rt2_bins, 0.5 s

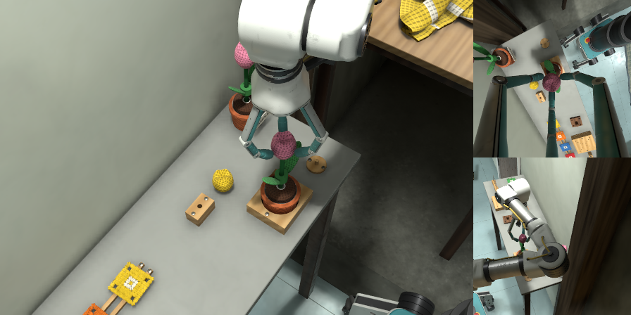R 430 -32 201, -3 -11 -99, -48 87 -9, 39, tips 0 -27 198, 22 13 198, -23 12 199. Camera 245 423 911, 28 -47 -84, -88 -48 -3

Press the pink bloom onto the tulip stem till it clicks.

0 129 133 171 128 128 128 166 128 121 129 136 133 129 121 133 128
